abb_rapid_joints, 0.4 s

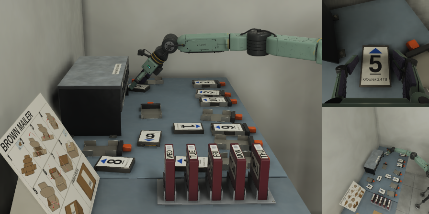R joints 34 90 -95 41 -95 48 14, 1062 -181 27, 64 -5 -77, -7 -100 0, 81. Torso joints 616. Base. Camera 498 1612 549, 23 -92 -32, -97 -24 0
MoveAbsJ [34.2,90.1,-94.9,40.7,-95.4,47.7,14.0], vmax, fine, tool0;
g_MoveTo 81.4;
Set_torso [616.2];
Set_base [0.0,0.0,0.0];

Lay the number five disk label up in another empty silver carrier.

MoveAbsJ [34.2,90.2,-95.1,40.8,-95.7,47.7,14.9], vmax, fine, tool0;
g_MoveTo 60.4;
Set_base [-0.1,0.2,0.0];
